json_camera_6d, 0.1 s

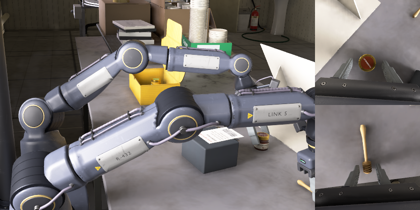R 392 207 924, 18 93 33, 93 -28 26, 39. L 310 93 1193, 31 95 10, -57 27 -78, 72. Base. Camera 532, 2 -94 -35
{"right": {"position": [0.392, 0.207, 0.924], "rotation": [-0.328, -0.257, 0.909, 0.927, -0.275, 0.256], "gripper": 0.039}, "left": {"position": [0.310, 0.093, 1.193], "rotation": [0.762, -0.183, -0.621, -0.569, 0.268, -0.777], "gripper": 0.072}, "base": [0.000, 0.000, 0.000]}

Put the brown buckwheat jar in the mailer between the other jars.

{"right": {"position": [0.394, 0.216, 0.928], "rotation": [-0.327, -0.256, 0.910, 0.926, -0.278, 0.255], "gripper": 0.039}, "left": {"position": [0.312, 0.102, 1.194], "rotation": [0.761, -0.186, -0.622, -0.569, 0.270, -0.777], "gripper": 0.073}, "base": [0.000, 0.000, 0.000]}
